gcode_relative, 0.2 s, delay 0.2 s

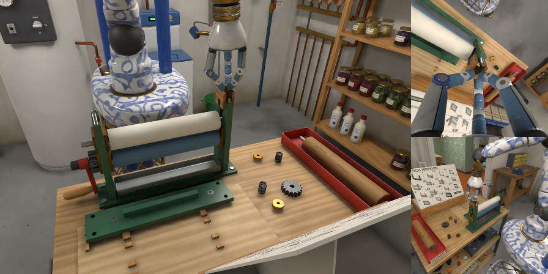R 422 180 264, 1 10 -99, -6 99 10, 3, tips 0 -19 145, 4 2 147, -5 1 147. Base. Camera 987 -125 519, -77 34 -54, 39 92 2

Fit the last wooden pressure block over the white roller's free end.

G91 G1 X0.1 Y0.5 Z-19.4 A0.0 B0.0 C0.0 S43.1
M100 (thumb) 0.0 6.6 -5.8
M100 (index) -5.9 -3.9 -11.9
M100 (middle) 5.8 -3.9 -11.9
